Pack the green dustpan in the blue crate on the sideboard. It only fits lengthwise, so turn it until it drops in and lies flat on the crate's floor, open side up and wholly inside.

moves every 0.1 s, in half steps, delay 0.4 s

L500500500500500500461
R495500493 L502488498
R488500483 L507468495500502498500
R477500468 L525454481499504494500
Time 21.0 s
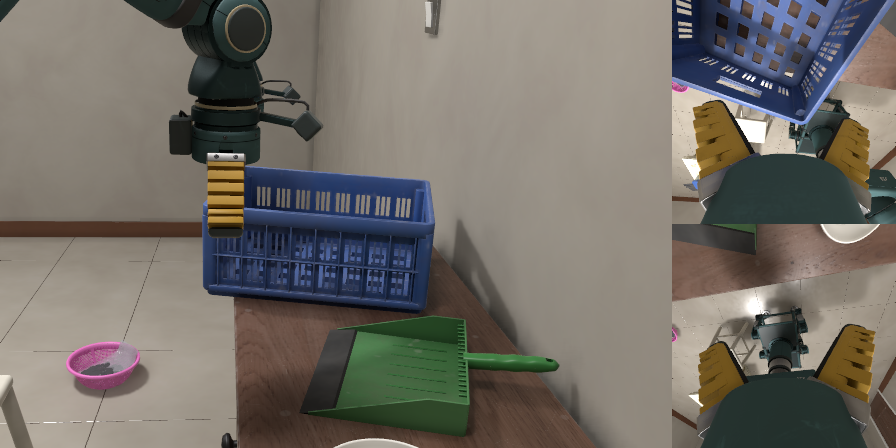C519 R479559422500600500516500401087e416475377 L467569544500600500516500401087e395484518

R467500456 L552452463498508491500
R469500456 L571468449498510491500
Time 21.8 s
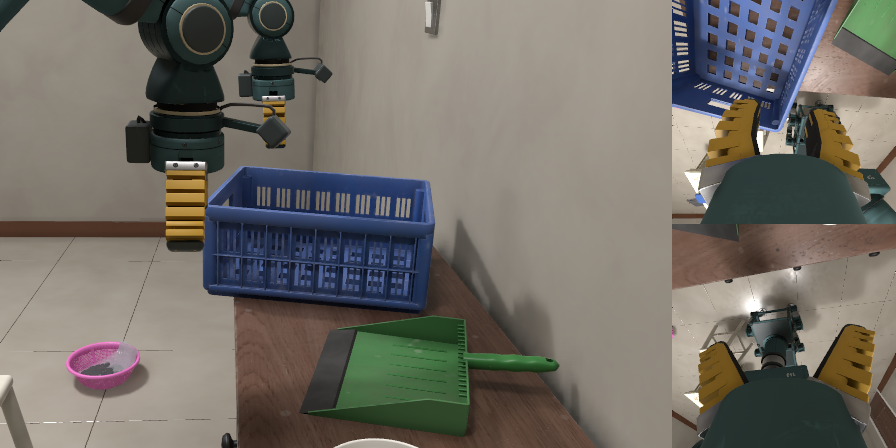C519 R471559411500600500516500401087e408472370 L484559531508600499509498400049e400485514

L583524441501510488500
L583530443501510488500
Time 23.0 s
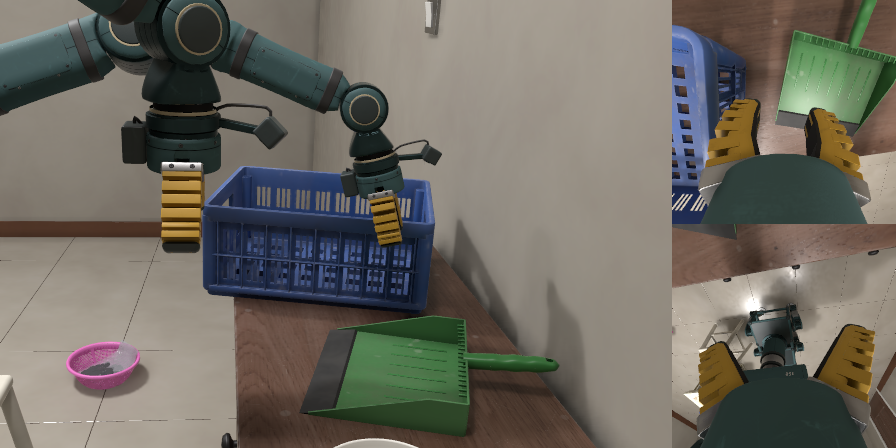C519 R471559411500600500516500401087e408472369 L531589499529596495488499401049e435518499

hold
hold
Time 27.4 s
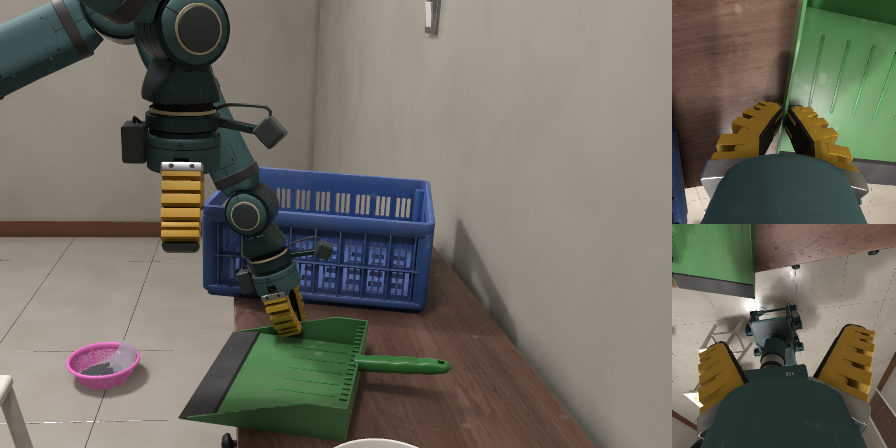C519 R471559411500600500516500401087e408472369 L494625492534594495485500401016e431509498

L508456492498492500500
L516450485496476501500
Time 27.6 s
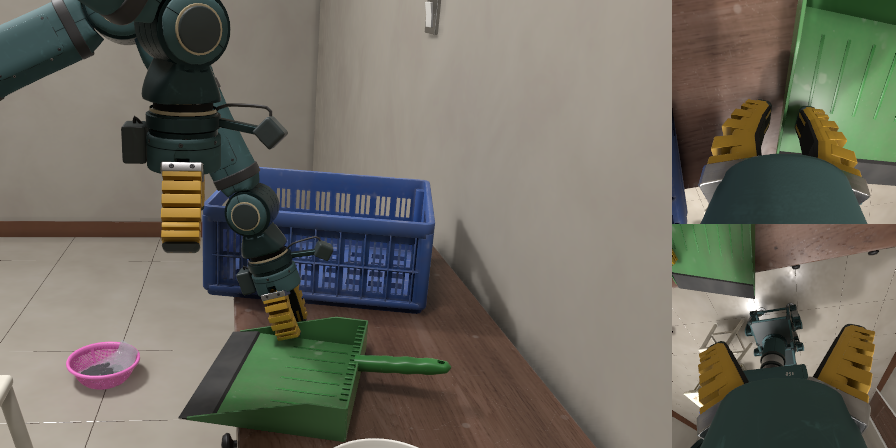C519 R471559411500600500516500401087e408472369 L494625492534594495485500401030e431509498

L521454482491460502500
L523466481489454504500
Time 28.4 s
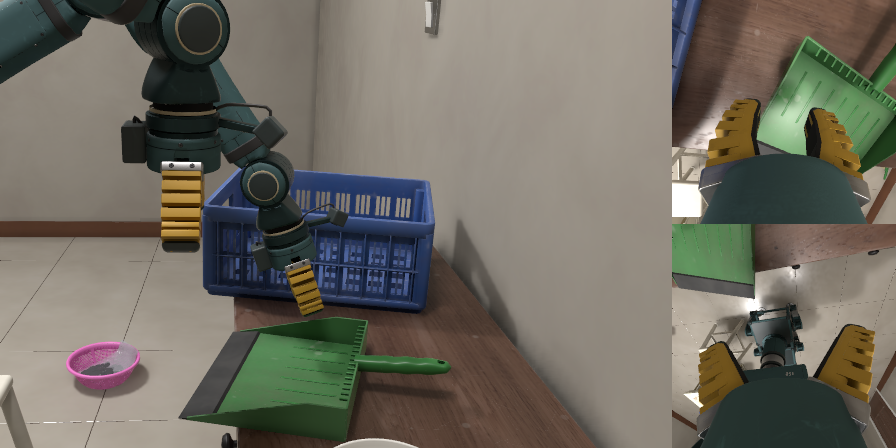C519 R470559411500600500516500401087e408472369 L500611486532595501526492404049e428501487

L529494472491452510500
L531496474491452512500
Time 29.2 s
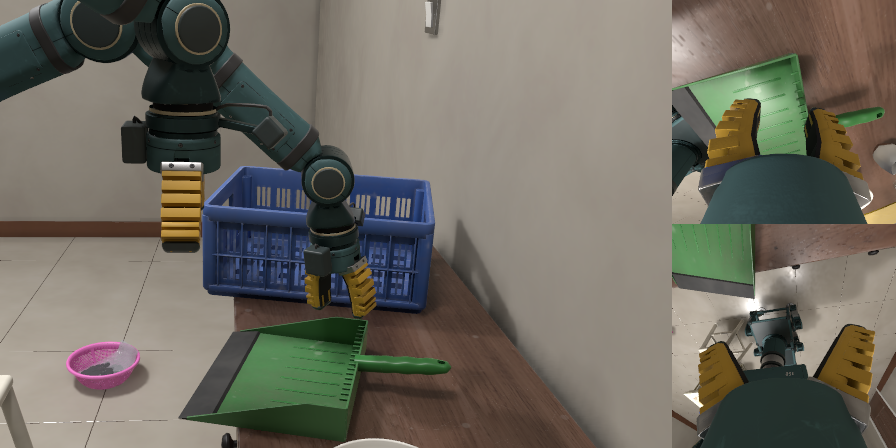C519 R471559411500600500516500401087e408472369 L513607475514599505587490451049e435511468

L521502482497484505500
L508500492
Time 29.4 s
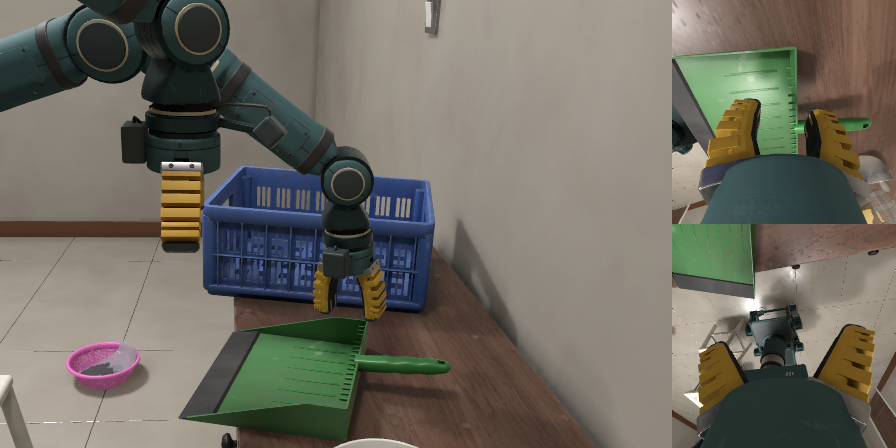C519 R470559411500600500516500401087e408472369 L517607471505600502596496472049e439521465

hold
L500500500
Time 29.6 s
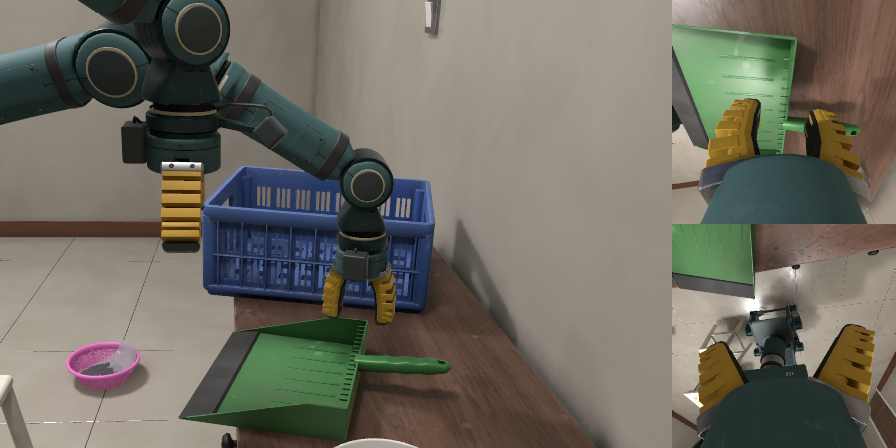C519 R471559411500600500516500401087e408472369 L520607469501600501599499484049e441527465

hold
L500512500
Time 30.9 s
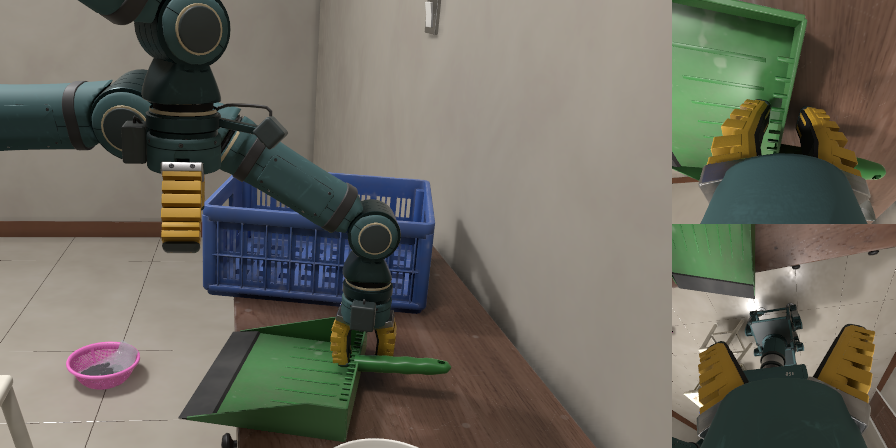C519 R471559411500600500516500401087e408472369 L521625467500600500599500486032e444541465

hold
L500500502
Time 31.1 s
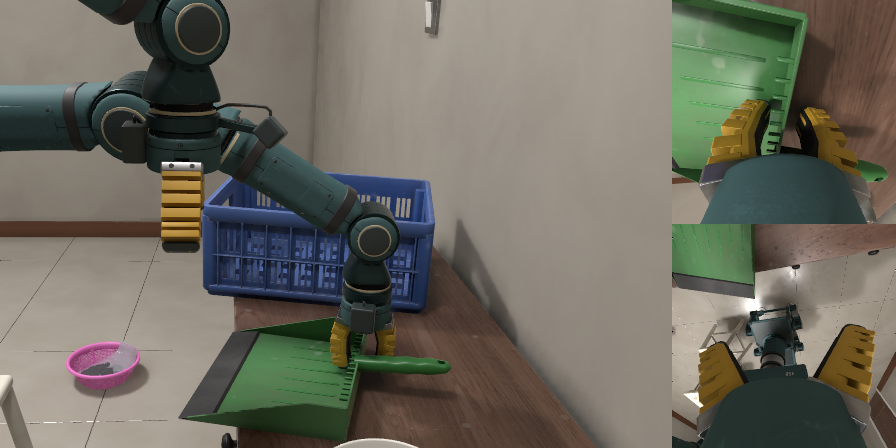C519 R471559411500600500516500401087e408472369 L521625467500600500599500486032e444541465

L500486502
L500464500
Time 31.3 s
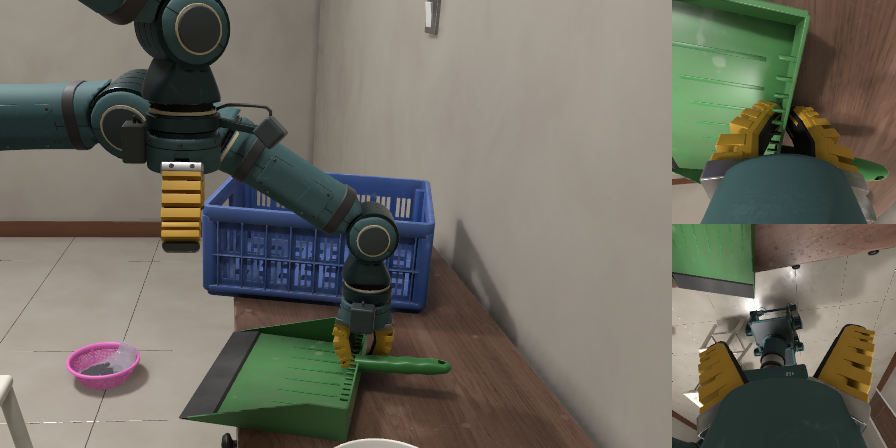C519 R470559411500600500516500401087e408472369 L521625467501600500599499486001e444540465

L498434498
L494412499
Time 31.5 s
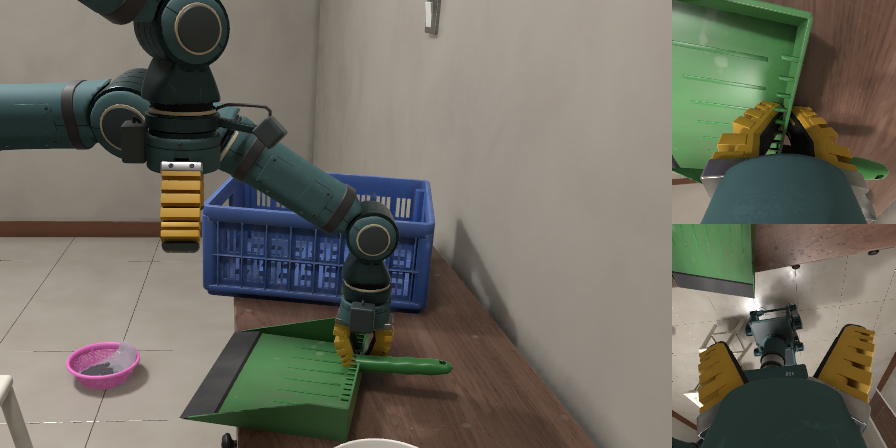C519 R470559411500600500516500401087e408472369 L521625467501600500599499486001e444540465

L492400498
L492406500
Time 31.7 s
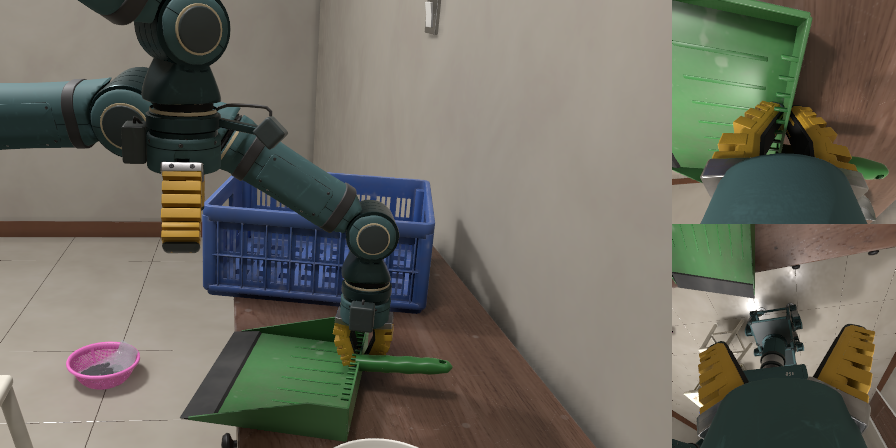C519 R471559411500600500516500401087e408472369 L521624467500600500599500486001e444539465

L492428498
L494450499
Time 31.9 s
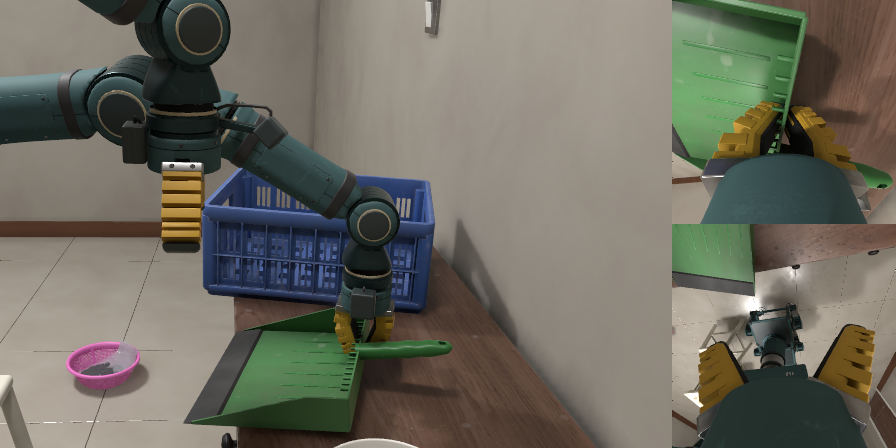C519 R471559411500600500516500401087e408472369 L521617467501600501599499486003e443534464

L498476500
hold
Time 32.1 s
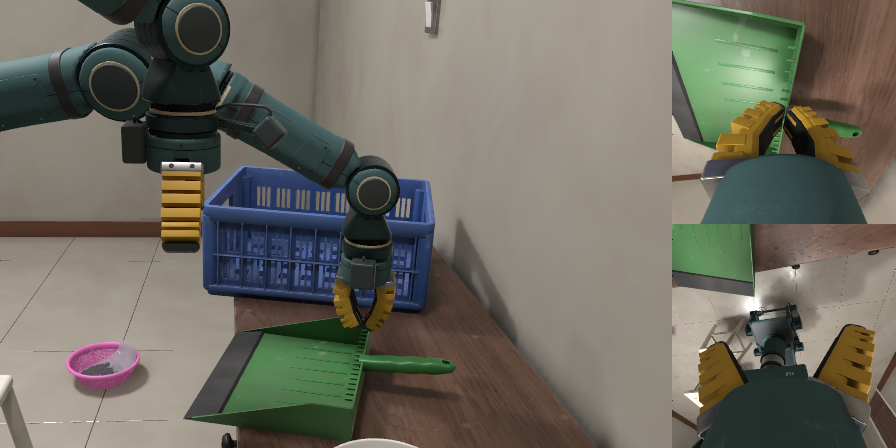C519 R471559411500600500516500401087e408472369 L520606467501600500599499486000e441526464

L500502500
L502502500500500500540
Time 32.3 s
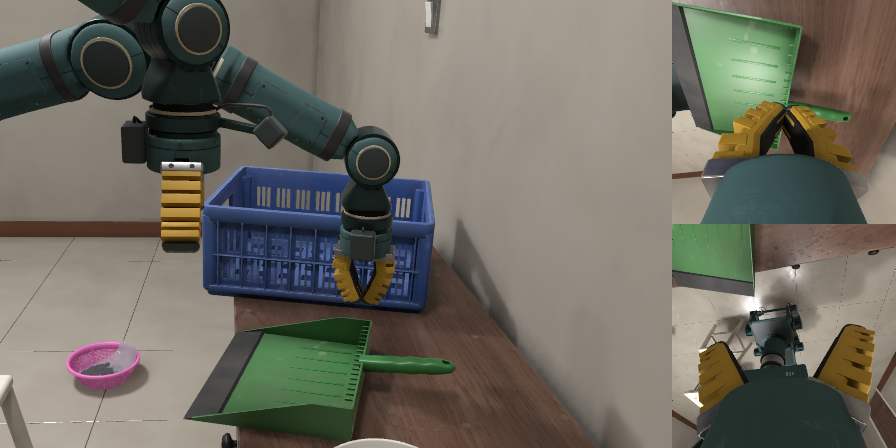C519 R470559411500600500516500401087e408472369 L519598467501600500599499486000e439520464

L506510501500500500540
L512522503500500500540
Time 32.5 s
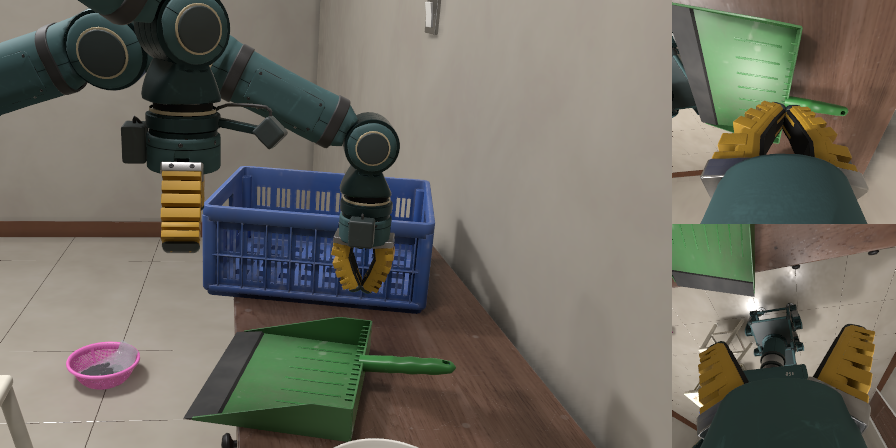C519 R470559411500600500516500401087e408472369 L519594467501600500599499486000e438519464

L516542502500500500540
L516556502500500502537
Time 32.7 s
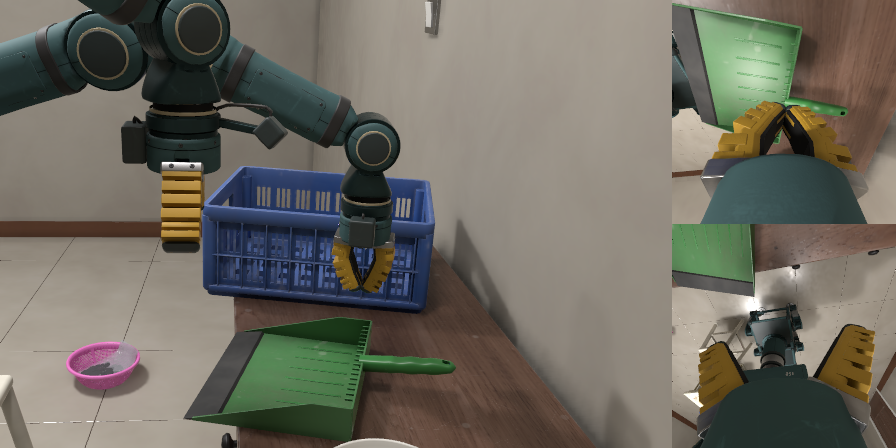C519 R471559411500600500516500401087e408472369 L519594467501600500599499486000e438519464

L510552502
L504540501
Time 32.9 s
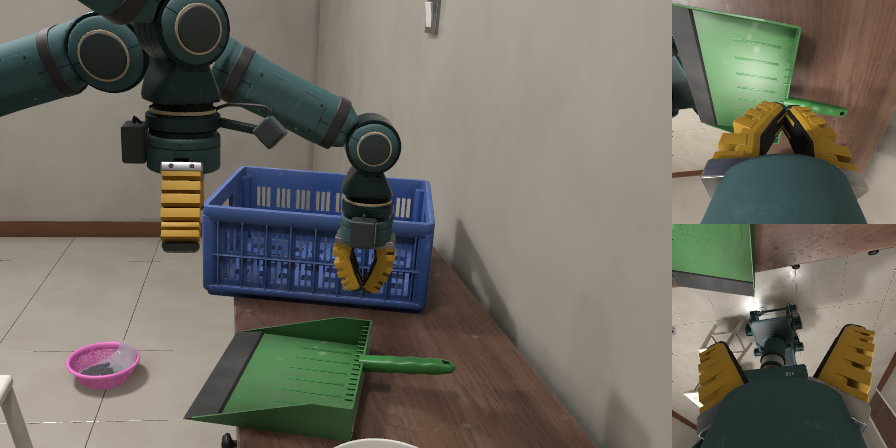C519 R470559411500600500516500401087e408472369 L520596467501600500599499486002e440522465

L500520500
L500506498
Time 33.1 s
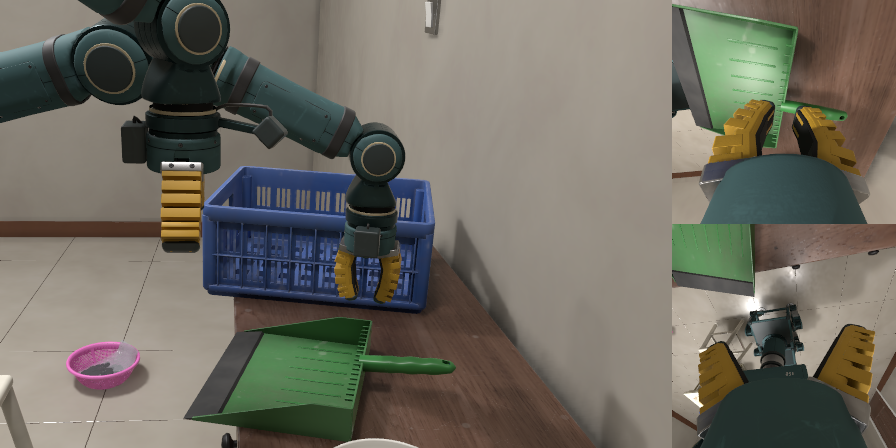C519 R471559411500600500516500401087e408472369 L521599467501600500599500486036e441525465

hold
hold
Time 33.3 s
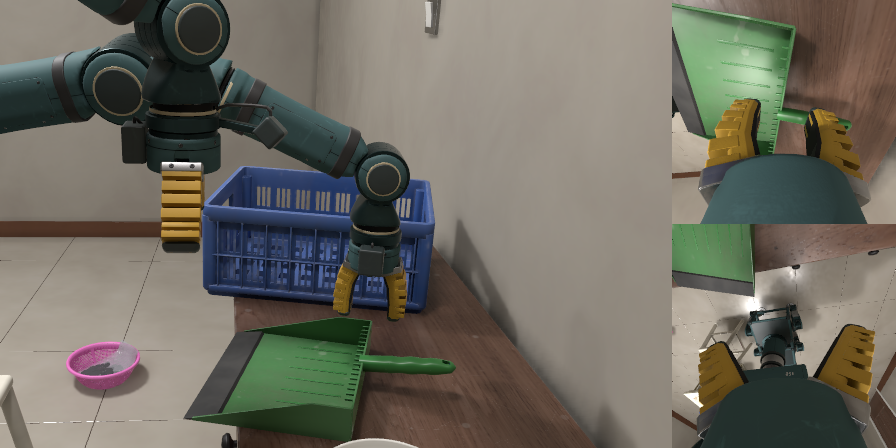C519 R471559411500600500516500401087e408472369 L522606467499600500599501486049e442530465

hold
hold
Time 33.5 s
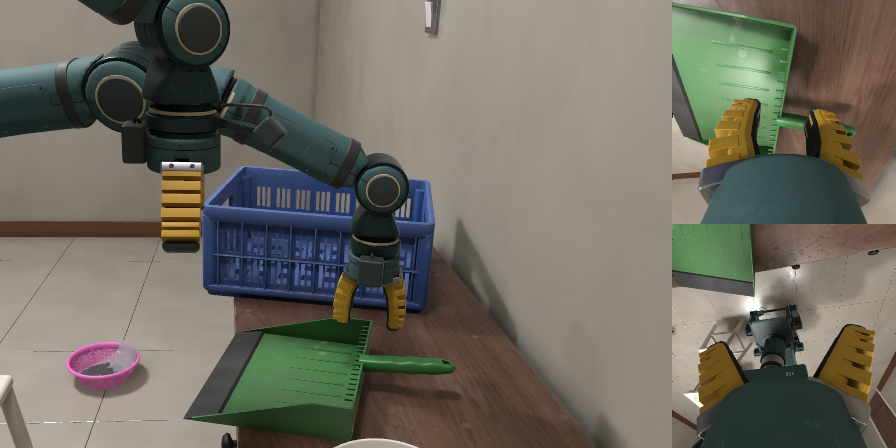C519 R471559411500600500516500401087e408472369 L522608468500600500599500486049e443532465

hold
L500498502
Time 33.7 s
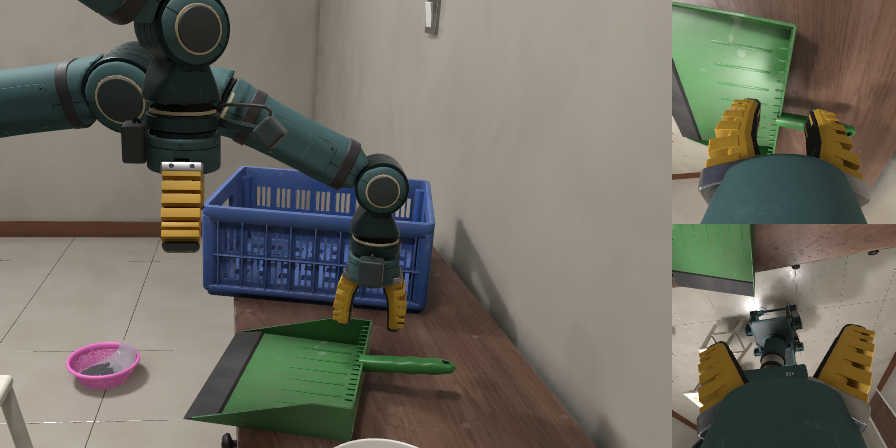C519 R471559411500600500516500401087e408472369 L523608467500600500599500486049e443532465

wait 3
L498520500500498500500
L498542500498498500491
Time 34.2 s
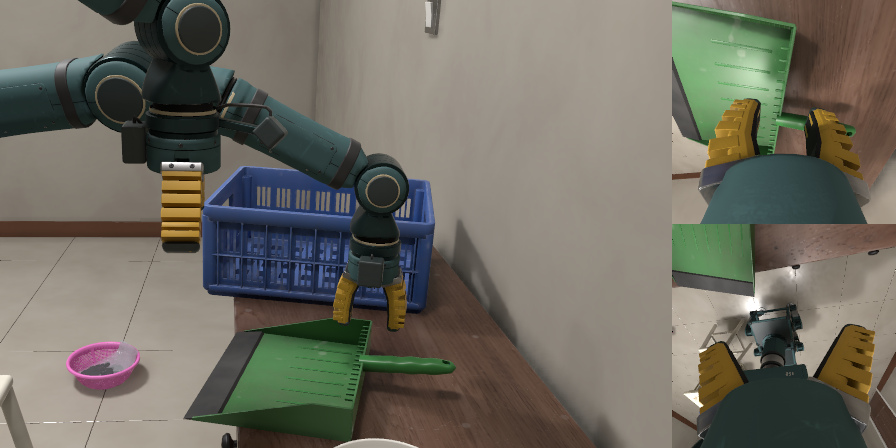C519 R471559411500600500516500401087e408472369 L522608467500600500599500486049e443532465

L500562500
L500572500500500500481
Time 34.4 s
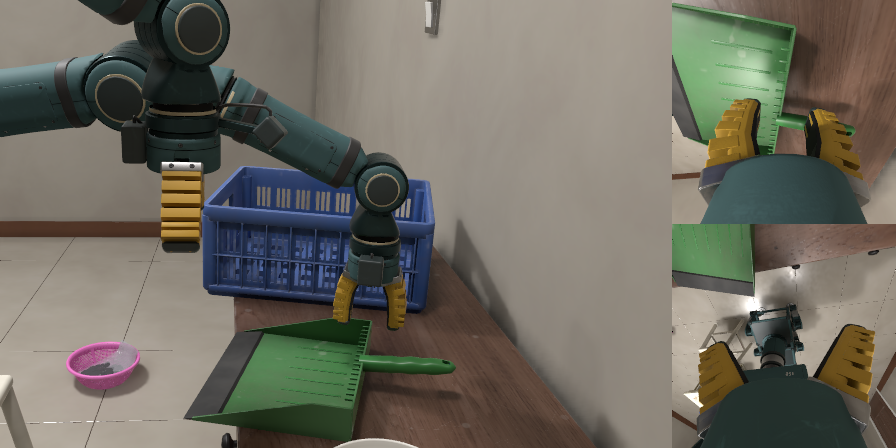C519 R471559411500600500516500401087e408472369 L522608468500600500599500486049e443532465

L500562500
L500540500
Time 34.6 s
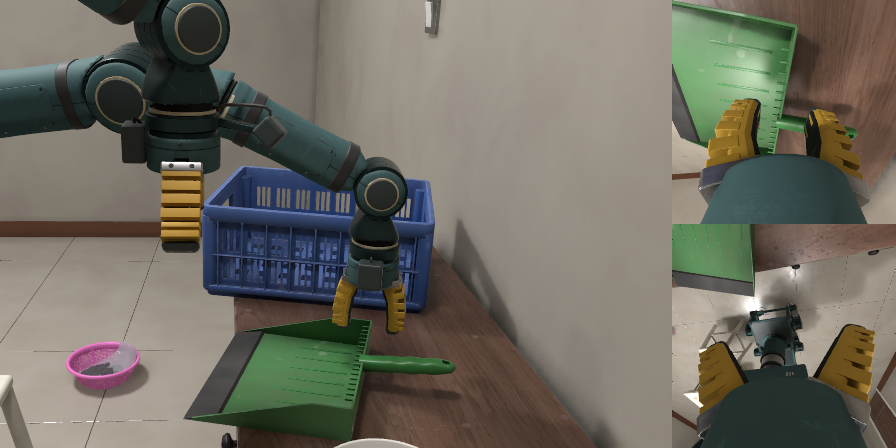C519 R470559411500600500516500401087e408472369 L522612467500600500599500487049e443534466

L500518500
L500506500
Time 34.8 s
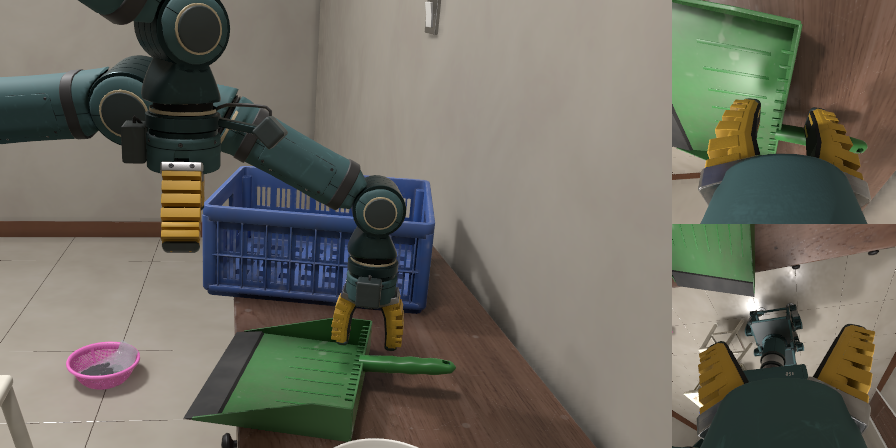C519 R471559411500600500516500401087e408472369 L522618467500600499599500487043e444536466

hold
L500500500500500500468
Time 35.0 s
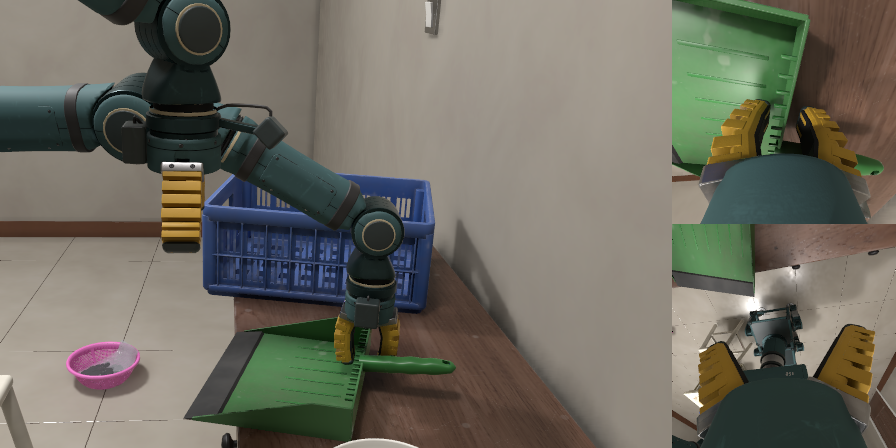C519 R471559411500600500516500401087e408472369 L522624467500600500599500487032e444542466

hold
hold
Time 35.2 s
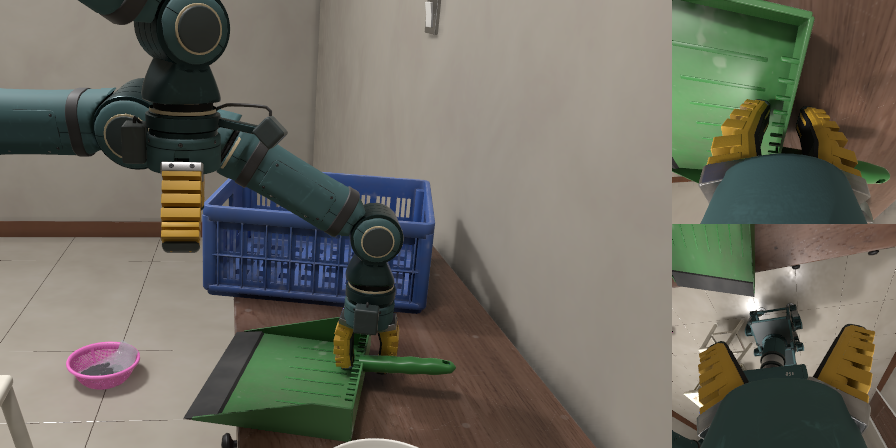C519 R471559411500600500516500401087e408472369 L522626467500600500599500487032e445544466

hold
hold
hold
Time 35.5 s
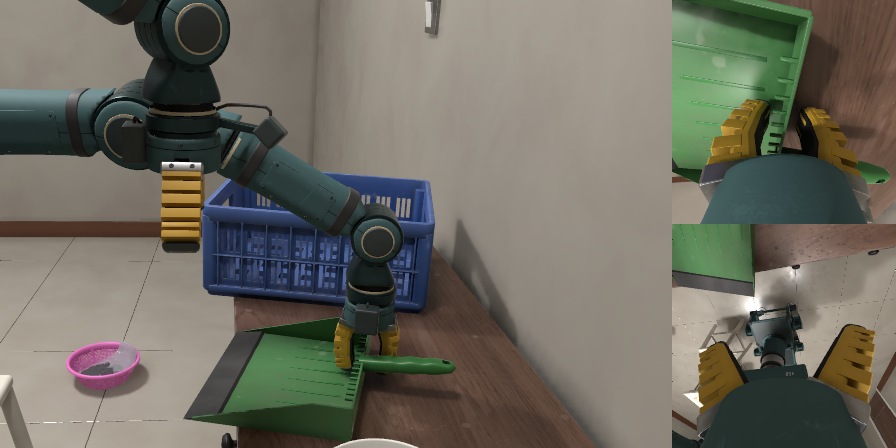C519 R471559411500600500516500401087e408472369 L522626467500600500599500487032e445544466

L500500500
L500484500
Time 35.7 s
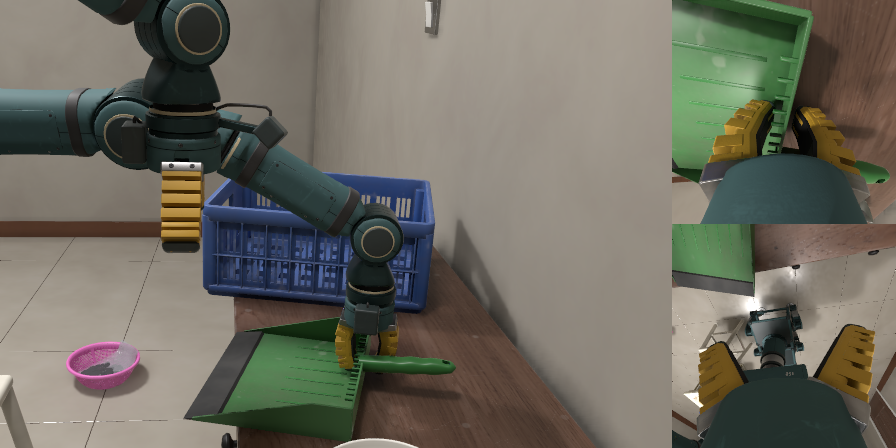C519 R471559411500600500516500401087e408472369 L522626467500600500599500487011e445544466

L498466500
L496454499
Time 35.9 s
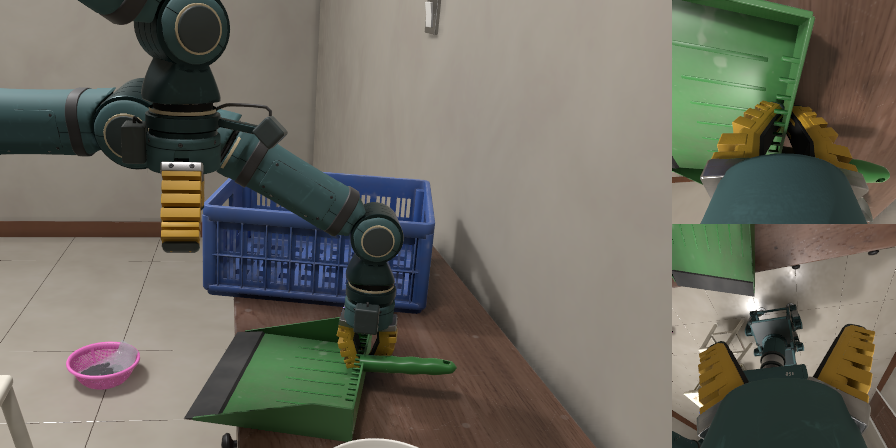C519 R470559411500600500516500401087e408472369 L522625467500600500599500487001e445543466

L496450499
L494448499
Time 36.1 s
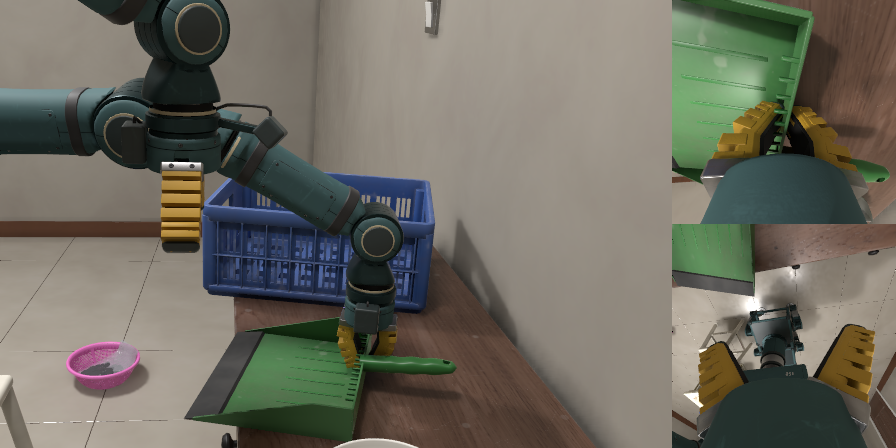C519 R471559411500600500516500401087e408472369 L522624467500600500599500487001e444542466

L492448498
L492432498
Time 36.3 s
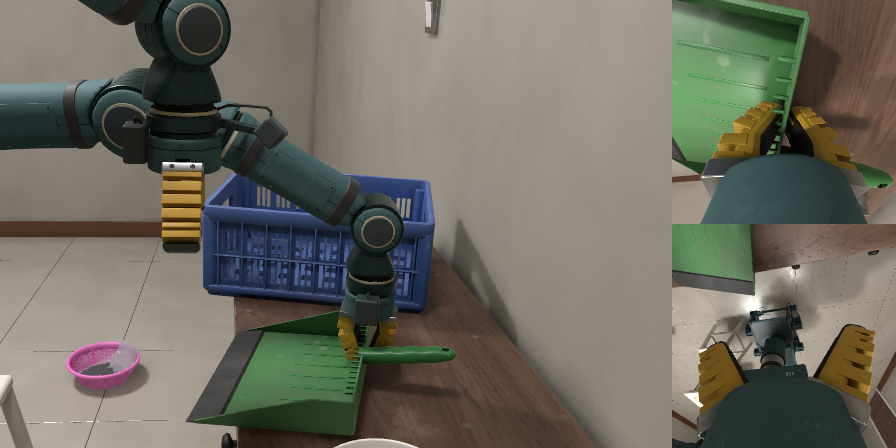C519 R471559411500600500516500401087e408472369 L522621467500600500599500487001e444540466

L490420498
L488426497
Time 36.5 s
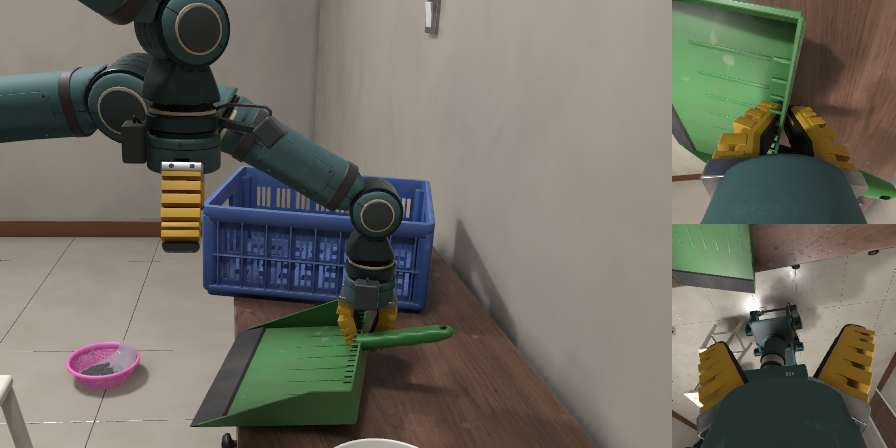C519 R471559411500600500516500401087e408472369 L521614467500600500599500487001e443533465

L490444498
L496468499
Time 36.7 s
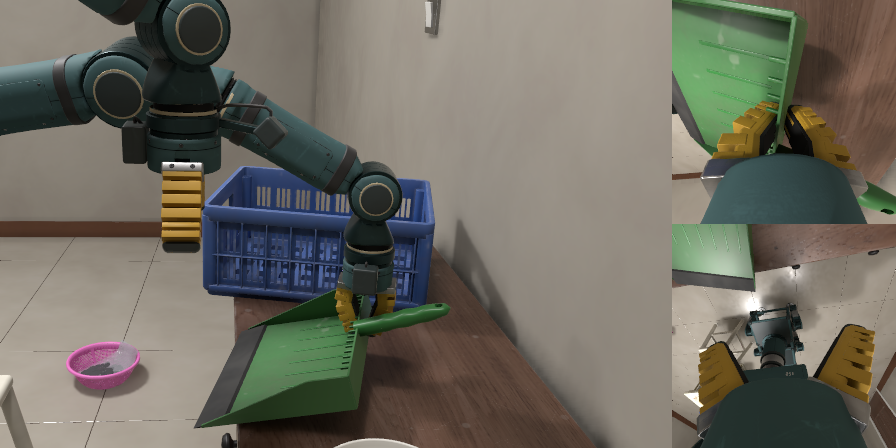C519 R471559411500600500516500401087e408472369 L521609467500600500599500487001e442530465

hold
hold
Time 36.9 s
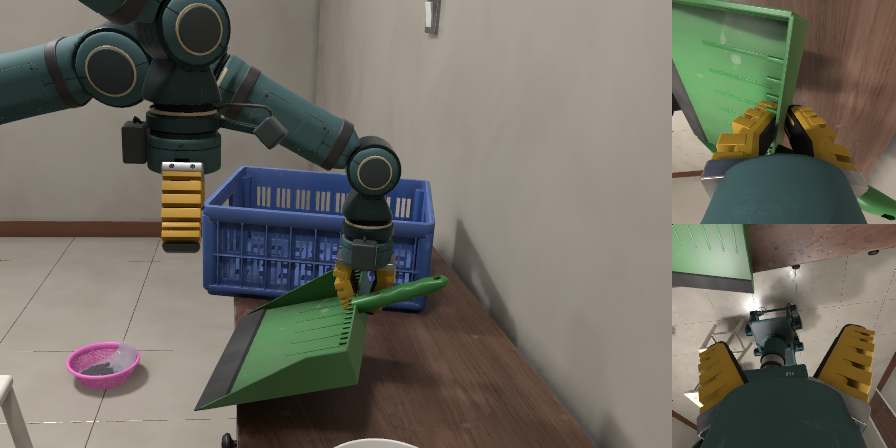C519 R471559411500600500516500401087e408472369 L520600467501600500599499487001e440524465

hold
L500476500500510500500
